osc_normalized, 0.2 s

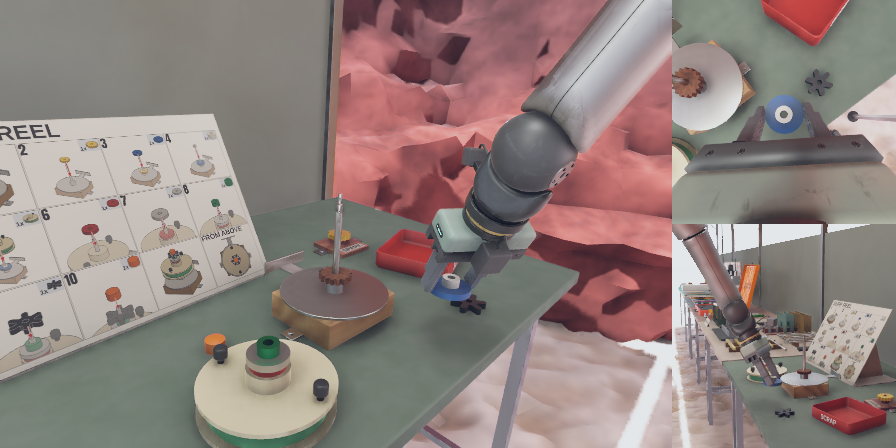R 491 -76 79, 42 -27 -87, -54 -84 0, 54. Camera 243 425 333, 64 -69 -32, -72 -69 6

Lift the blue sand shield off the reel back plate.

[-0.002, -0.002, -0.147, 0.000, 0.000, 0.000, 0.19]
